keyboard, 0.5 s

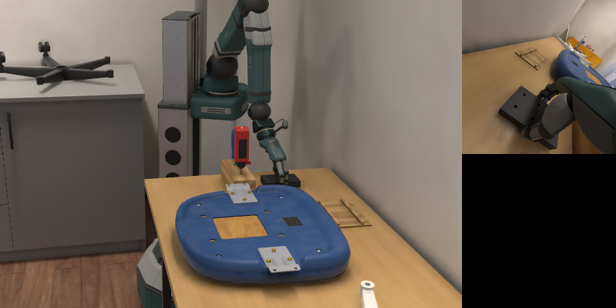R 184 762 1878, 16 99 3, 24 -1 -97, 64, tips 16 7 125, 21 86 126, 4 87 125. Base. Camera 787, 1 34 94, 100 -3 0

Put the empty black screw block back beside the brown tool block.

> f2 x14 thumb -2 -24 3 index 1 15 1 middle 0 9 1
